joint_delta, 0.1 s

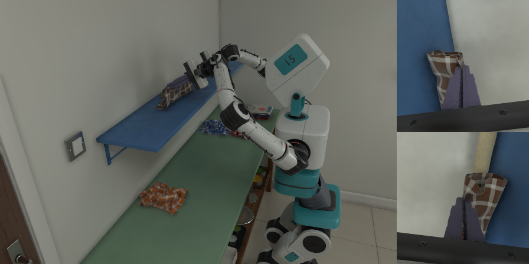R joints 132 21 -87 79 72 -82 -32, 621 -93 549, 89 0 -46, -46 0 -89, 4. L joints 135 23 -92 80 75 -78 -31, 621 103 550, 89 0 -45, 45 0 89, 2. Torso joints 294. Base. Camera -15 1346 999, 34 -83 -44, -93 -36 -4

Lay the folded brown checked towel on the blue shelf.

R498526500569493489543496 L511522486564502496543498 B500500500
